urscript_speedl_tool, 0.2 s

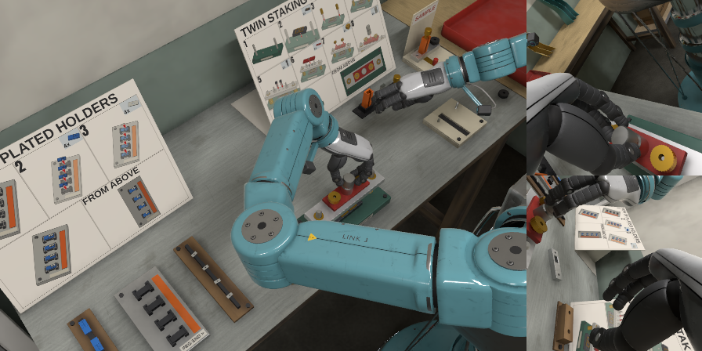R 251 835 795, -47 84 27, -87 -38 -31, 33, tips 15 23 124, 24 71 125, 6 71 125. L 152 869 632, 0 100 0, -99 0 -15, 19, tips 21 -30 124, 25 -66 126, 5 -61 125. Base. Camera 1006, -2 81 59, 100 2 0

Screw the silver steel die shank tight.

speedl(in_tool([0.000, 0.000, 0.000, 0.00, 0.00, 0.00]), a=5) # right
rq_move(166) # right
set_thumb([0.000, 0.000, 0.000]) # right
set_index([0.000, 0.000, 0.000]) # right
set_middle([0.000, 0.000, 0.000]) # right
speedl(in_tool([0.000, 0.000, 0.000, 0.00, 0.00, 0.00]), a=5) # left
rq_move(194) # left
set_thumb([-0.002, 0.005, 0.001]) # left
set_index([0.001, -0.019, 0.001]) # left
set_middle([0.000, -0.011, 0.001]) # left
set_base([0.000, 0.000, 0.00])
